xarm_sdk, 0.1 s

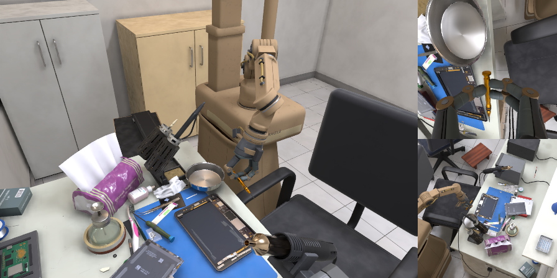R 398 -296 801, -1 -33 -94, 7 94 -33, 2, tips 0 -8 108, 10 9 109, -10 8 109. Camera 892 -659 1337, -73 40 -55, 49 87 0
arm.set_servo_cartesian([397.9, -296.5, 801.1, -160.6, 0.8, 176.0])
arm.set_gripper_position(20)
arm.move_thumb(0.0, -8.3, 107.8)
arm.move_index(9.7, 8.5, 108.9)
arm.move_middle(-9.7, 8.5, 109.2)

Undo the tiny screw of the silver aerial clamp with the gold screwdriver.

arm.set_servo_cartesian([411.7, -294.4, 804.2, -162.3, 5.9, 170.4])
arm.set_gripper_position(0)
arm.move_thumb(0.0, 6.0, 95.4)
arm.move_index(9.7, -3.3, 101.6)
arm.move_middle(-9.7, -4.3, 102.0)
